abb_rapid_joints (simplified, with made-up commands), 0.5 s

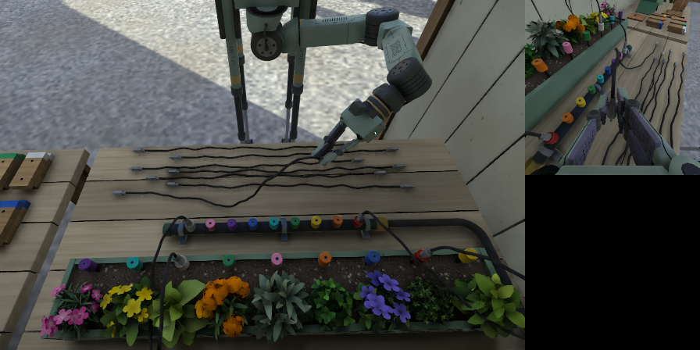R joints -87 98 78 99 40 66 51, 719 128 188, 36 -70 -61, -88 -48 4, 14. Torso joints 596. Base. Camera 1123 -18 716, -56 -1 -83, 1 100 -2
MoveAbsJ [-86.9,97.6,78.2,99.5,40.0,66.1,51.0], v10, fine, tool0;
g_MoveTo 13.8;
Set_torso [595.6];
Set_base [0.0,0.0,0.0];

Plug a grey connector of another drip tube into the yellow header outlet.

MoveAbsJ [-94.5,97.0,87.8,117.4,54.2,25.4,33.3], v150, fine, tool0;
g_MoveTo 0.0;
Set_base [0.0,0.2,0.0];
